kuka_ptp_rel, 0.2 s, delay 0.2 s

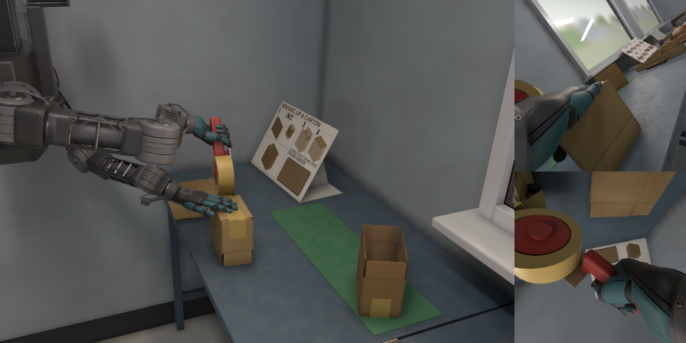R joints 79 18 -96 100 9 -79 -40, 633 -8 1115, 91 -40 10, 33 58 -74, 0, tips 38 76 97, 20 40 77, 5 35 67, -9 30 65. L joints 20 4 -60 90 -19 -41 43, 501 -169 896, 40 -26 -88, -74 48 -48, 29, tips 55 -104 75, 27 -143 97, 4 -153 102, -18 -144 98. Torso joints 430. Base. Camera 233 -1428 1652, 29 86 -41, 95 -31 1

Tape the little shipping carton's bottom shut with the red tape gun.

R: PTP_REL {A1 -0.41, A2 0.26, A3 0.43, A4 0.18, A5 -0.23, A6 -0.03, A7 -0.41}
L: PTP_REL {A1 -0.02, A2 -0.12, A3 -0.01, A4 -0.17, A5 -0.12, A6 0.09, A7 0.08}
L: GRIP(14.8)
